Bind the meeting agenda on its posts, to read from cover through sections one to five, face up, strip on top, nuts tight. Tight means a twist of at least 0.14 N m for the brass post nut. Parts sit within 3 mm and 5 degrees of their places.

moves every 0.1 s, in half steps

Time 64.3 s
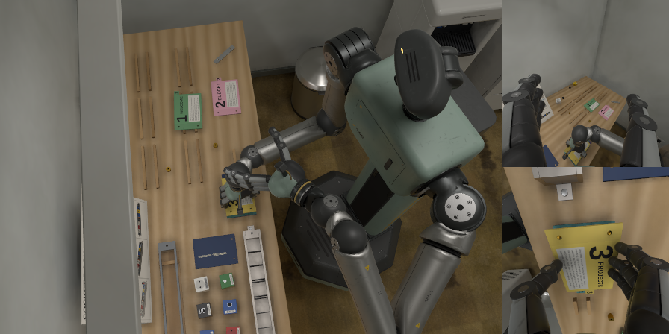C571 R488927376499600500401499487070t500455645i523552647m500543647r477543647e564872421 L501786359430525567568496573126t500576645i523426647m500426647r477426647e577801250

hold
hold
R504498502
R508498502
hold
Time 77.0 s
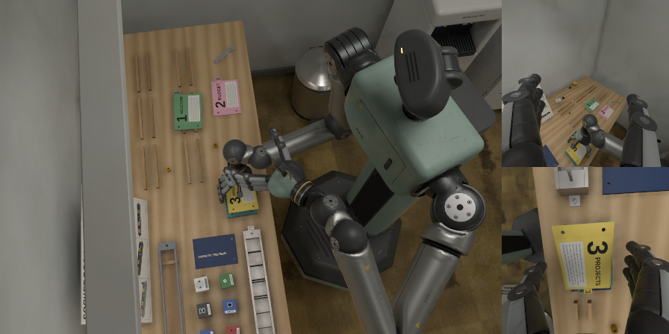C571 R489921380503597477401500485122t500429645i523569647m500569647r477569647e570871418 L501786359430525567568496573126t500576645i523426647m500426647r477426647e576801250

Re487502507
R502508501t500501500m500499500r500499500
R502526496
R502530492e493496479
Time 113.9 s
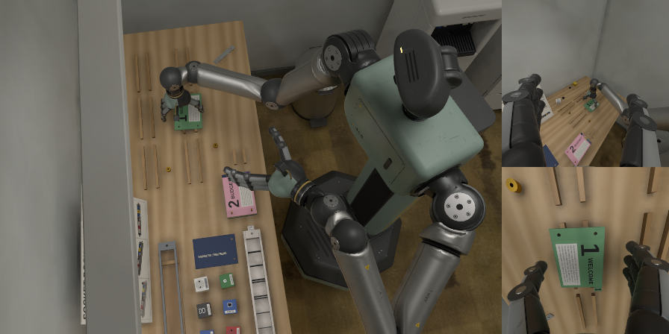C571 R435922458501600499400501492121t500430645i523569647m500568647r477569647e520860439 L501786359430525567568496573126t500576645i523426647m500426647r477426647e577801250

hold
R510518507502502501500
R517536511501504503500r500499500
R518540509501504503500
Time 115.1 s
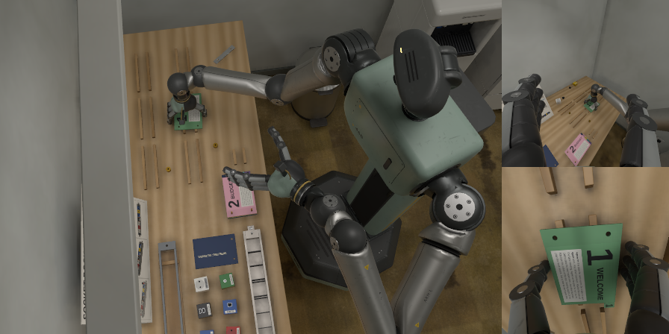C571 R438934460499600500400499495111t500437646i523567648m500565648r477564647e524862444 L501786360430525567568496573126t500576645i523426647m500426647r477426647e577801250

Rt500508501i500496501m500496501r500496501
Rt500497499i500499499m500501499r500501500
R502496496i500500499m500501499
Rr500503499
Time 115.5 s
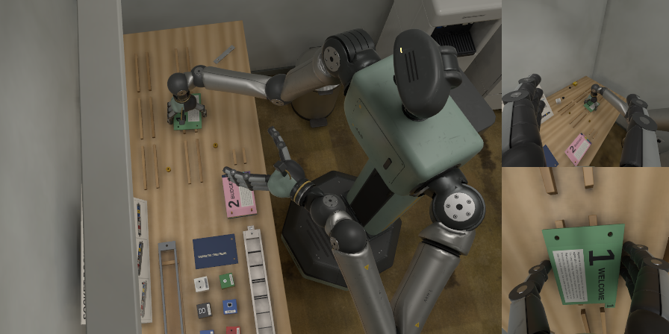C571 R438934460499600500400499495112t500436646i523565647m500565647r477564647e524862444 L501786360430525567568496573126t500576645i523426647m500426647r477426647e577801250

hold
hold
R502496501
R499496502
hold
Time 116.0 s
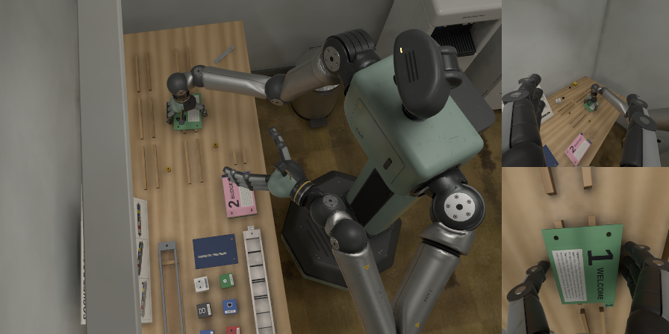C571 R438934460499600500400499495116t500433645i523566647m500566647r477566647e524861444 L501786360430525567568496573126t500576645i523426647m500426647r477426647e577801250

hold
hold
R503496499502500501500t500504500i500497500m500496500r500497500
Rt500508500i500493500m500493500r500493500
R503494499t500510500i500490500m500490500r500491500
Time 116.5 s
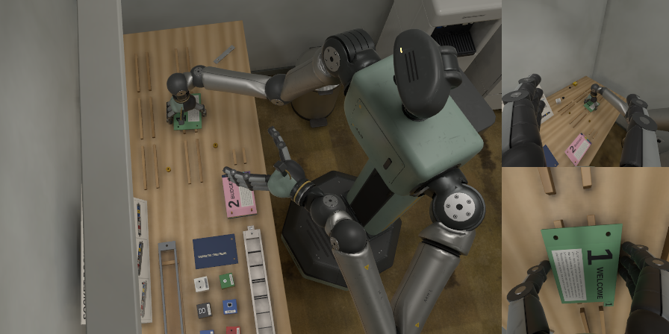C571 R438934460499600501400499495105t500438645i523561647m500561647r477561647e524862444 L501786360430525567568496573126t500576645i523426647m500426647r477426647e577801250

R503490499t500508500i500494500m500499500r500494500
R501480498t500504501i500498501m500498501r500498501
R501472498t500515502i500494501m500493501r500494501
R503460499t500525502i500488502m500486502r500488502
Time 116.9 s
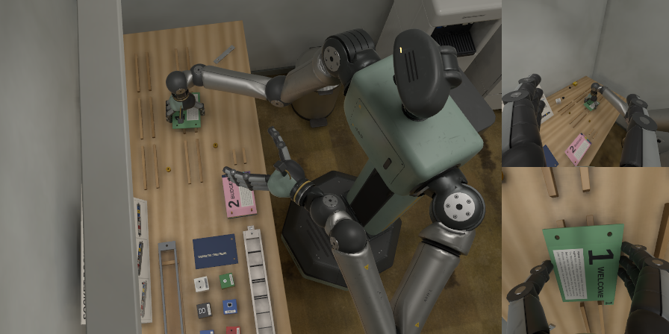C571 R438930460498600501400499496101t500441646i523559647m500559647r477559647e524862442 L501786360430525567568496573126t500576645i523426647m500426647r477426647e577801250

R504452500i500487502
R503440499t500526500i500484501m500484501r500485501
R503438499t500526499
R503460499
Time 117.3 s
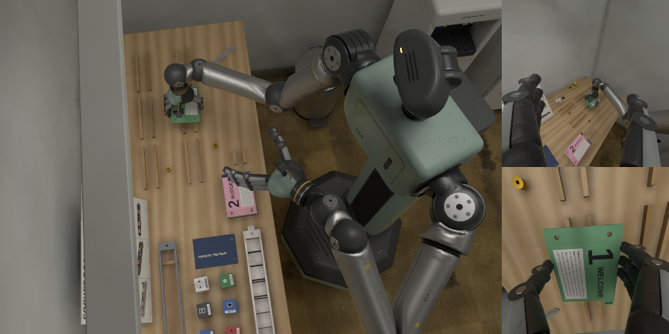C571 R438918460498600501400498496099t500441646i523558647m500558647r477558647e523862437 L501786360430525567568496573126t500576645i523426647m500426647r477426647e577801250

R503486499i500486501m500486501
hold
hold
R514490480500500509500
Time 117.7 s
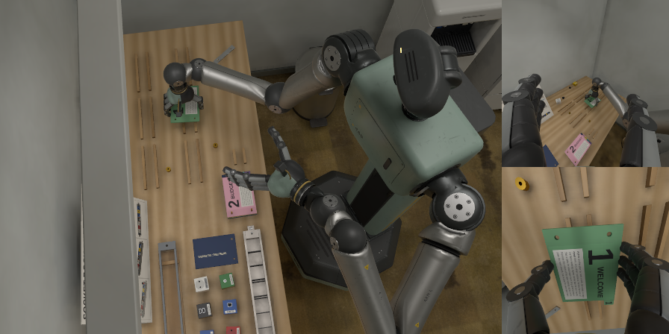C571 R438917460498600501400498496099t500441645i523558647m500558647r477557647e523862437 L501786360430525567568496573126t500576645i523426647m500426647r477426647e577801250

R528480458501498521500
R547472432502498532500
R559466418503498539500
R567468406499498538500
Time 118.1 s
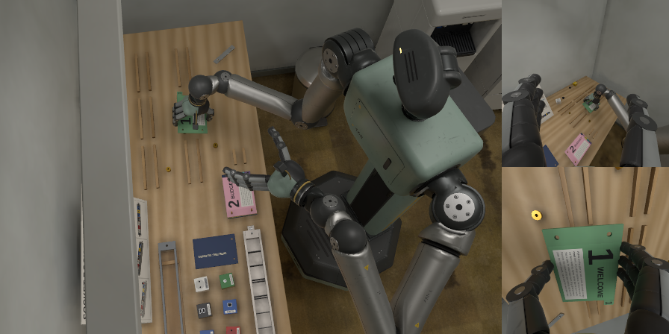C571 R448911444473596502404473493099t500441645i523558647m500558647r477557647e543870426 L501786359430525567568496573126t500576645i523426647m500426647r477426647e577801250

R567474406498496530500
R562484408495496520500
R556492414493496510500
R545498428494496504500
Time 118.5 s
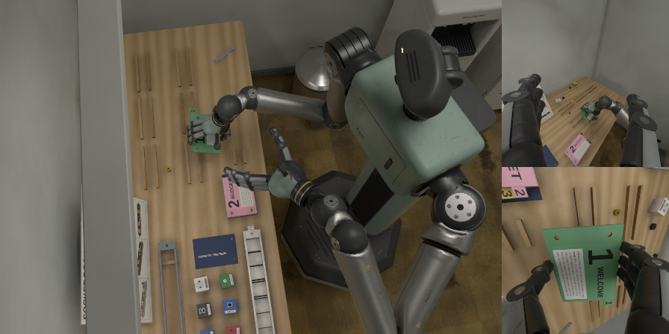C571 R461908424461592498408461491099t500441645i523558647m500558647r477557647e567872428 L501786359430525567568496573126t500576645i523426647m500426647r477426647e577801250

R537500443494498499500
R537502438493498496500
R545506427495496493500
R553512415498494486500
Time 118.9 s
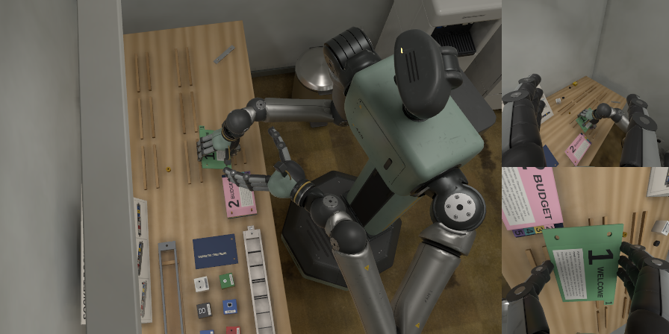C571 R470909409465593494407464491099t500441645i523558647m500558647r477557647e574872430 L501786359430525567568496573126t500576645i523426647m500426647r477426647e577801250

R557518408502494479500
R556524405505496471500e472502471
R554532404511496465500e461502449
R547532414511496465500
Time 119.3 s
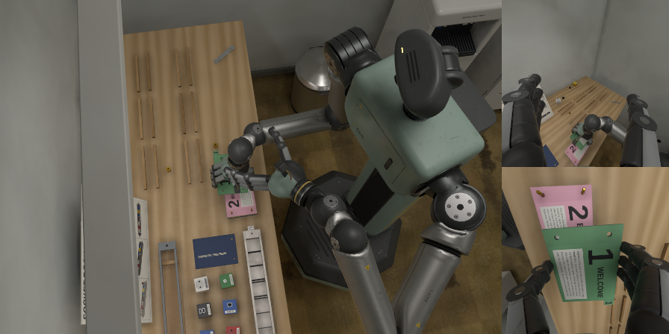C571 R483916388487599498402487487099t500441645i523558647m500558647r477557647e570872426 L501786359430525567568496573126t500576645i523426647m500426647r477426647e577801250

R538532432509496469500
R526532457505498480500
R513530482502500492500
R508520497
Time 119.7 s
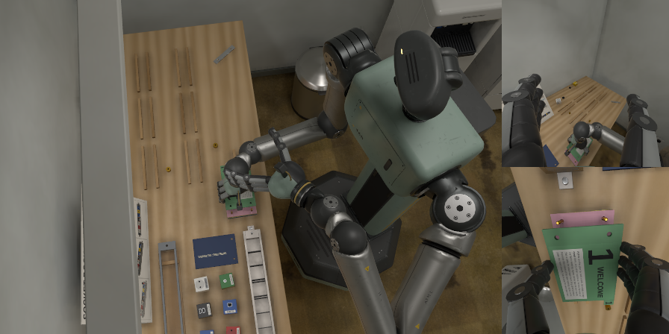C571 R487924380500600502401500486099t500441645i523558647m500558647r477557647e564872420 L501786359430525567568496573126t500576645i523426647m500426647r477426647e577801250

R504504502500500500500
hold
hold
hold
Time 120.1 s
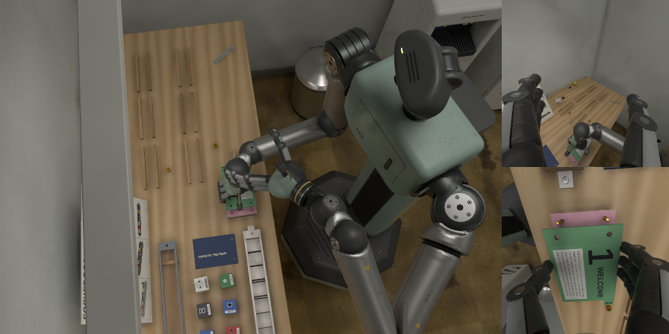C571 R488924380500600502401500486099t500441645i523558647m500558647r477557647e564872420 L501786359430525567568496573126t500576645i523426647m500426647r477426647e577801250

hold
R501500503
R500500504
hold
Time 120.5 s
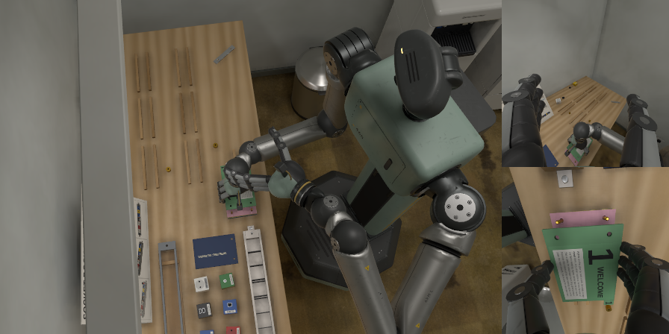C571 R487924380499600502401500486099t500441645i523558647m500558647r477557647e564872420 L501786359430525567568496573126t500576645i523426647m500426647r477426647e577801250

hold
hold
R504500488
R504502478
R504506479
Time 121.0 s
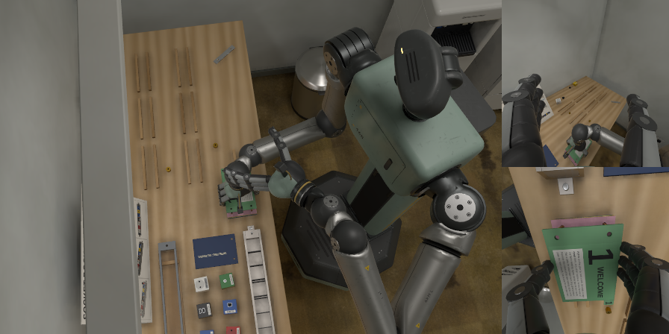C571 R488925377500600502401500486099t500441645i523558647m500558647r477557647e563872420 L501786359430525567568496573126t500576645i523426647m500426647r477426647e577801250

R504506487
R503502495
hold
hold
R502504501
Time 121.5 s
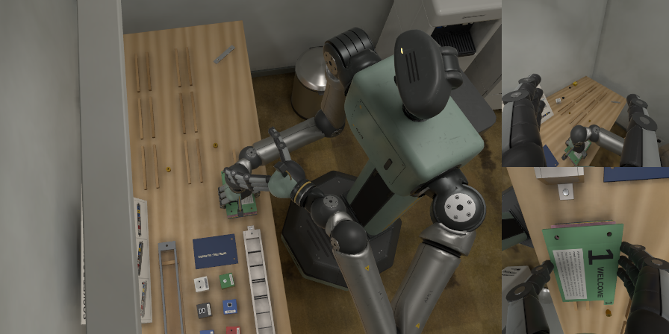C571 R488926376499600502401500486099t500441645i523558647m500558647r477557647e562872420 L501786359430525567568496573126t500576645i523426647m500426647r477426647e577801250

R502508501499500497500
R501508503
R502506501
hold
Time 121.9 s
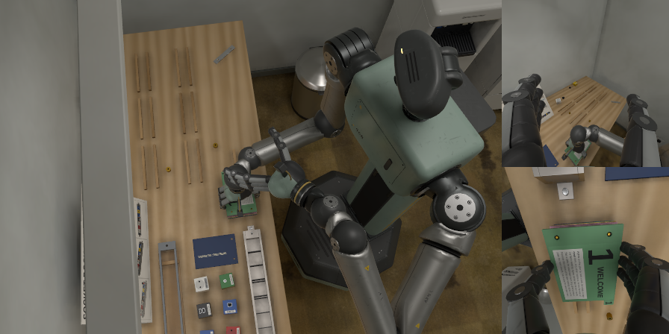C571 R488928376501600502401501486099t500441645i523558647m500558647r477557647e562872420 L501786359430525567568496573126t500576645i523426647m500426647r477426647e577801250

hold
hold
R501500503
hold
R501502503
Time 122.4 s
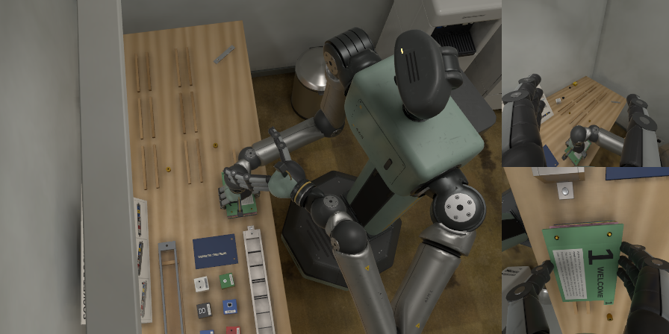C571 R488928376501600502401501486099t500441645i523558647m500558647r477557647e562872420 L501786359430525567568496573126t500576645i523426647m500426647r477426647e577801250

R502504501
R502506501
R502504501
R502502501
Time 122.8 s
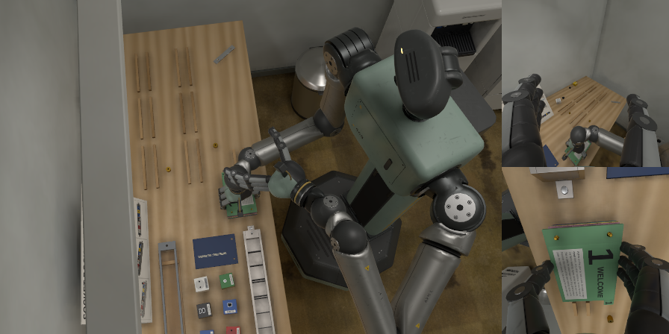C571 R488929376501600502401501486099t500441645i523558647m500558647r477557647e562872421 L501786359430525567568496573126t500576645i523426647m500426647r477426647e577801250

hold
hold
hold
R501504503
R501512503
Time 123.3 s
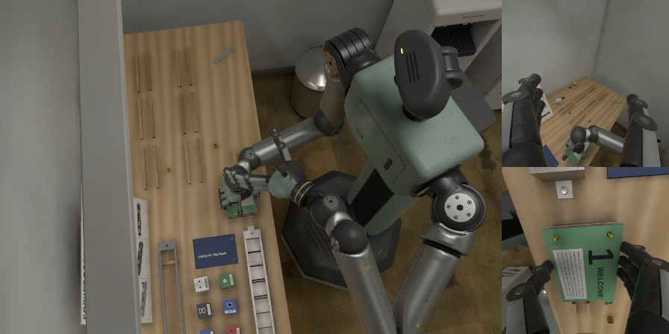C571 R488930376501600502401501486099t500441645i523558647m500558647r477557647e561872421 L501786359430525567568496573126t500576645i523426647m500426647r477426647e577801250

R502512501
R502508501
hold
hold
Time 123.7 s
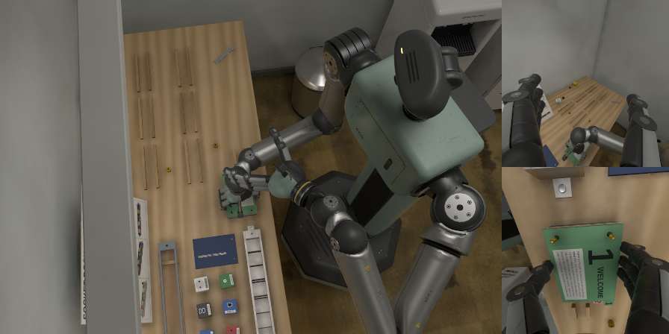C571 R488932376500600502401501486099t500441645i523558647m500558647r477557647e561872422 L501786359430525567568496573126t500576645i523426647m500426647r477426647e577801250

Rt500521501i500489501m500490501r500490501
Rt500507501i500496501m500496501r500497501
Rt500499500i500501500m500501500r500501500
hold
Rt500499500i500501500m500501500
Ri500501500r500501500
R502500501t500498500i500503500m500503500r500503500
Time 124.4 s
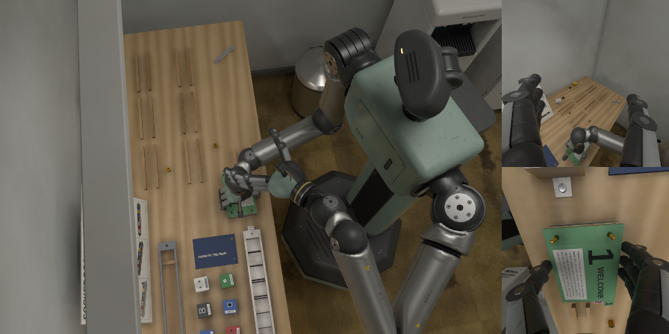C571 R488932376501600502401501486104t500438645i523560647m500560647r477560647e561872423 L501786359430525567568496573126t500576645i523426647m500426647r477426647e577801250

Rt500494500i500505500m500505500r500506500
hold
Rt500497500i500502500r500502500
hold
R502496501t500499500i500501500m500501500r500501500
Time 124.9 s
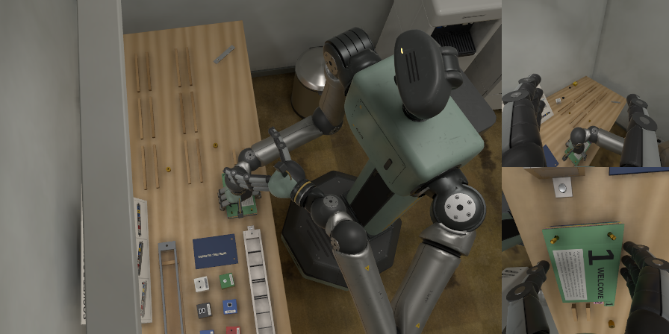C571 R488932376501600502401501486114t500433645i523565647m500565647r477565647e561872422 L501786359430525567568496573126t500576645i523426647m500426647r477426647e577801250

R502488501t500501500i500499500m500499500r500500499
R501470503i500499500m500499500
R498452499499496502500t500502500
R494446481493480510500t500502500i500501500m500501500
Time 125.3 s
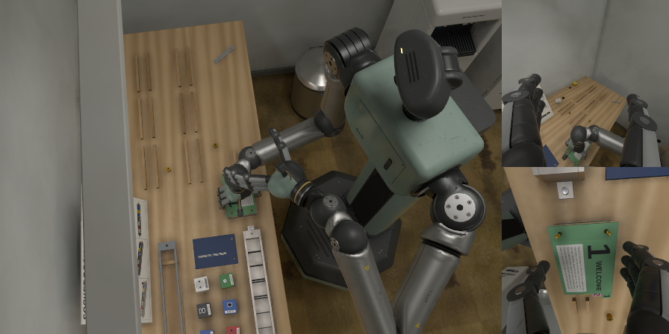C571 R488926376500600501401500485112t500434645i523564647m500564647r477564646e562872420 L501786359430525567568496573126t500576645i523426647m500426647r477426647e577801250

R487448462486460520500t500507501i500497500m500497500r500496501
R481466448482444527500t500500499i500499500m500499500r500498501
R476486441485436530500t500502500i500496500m500496500r500496501
R472494435492430530500t500502500i500499500m500499500
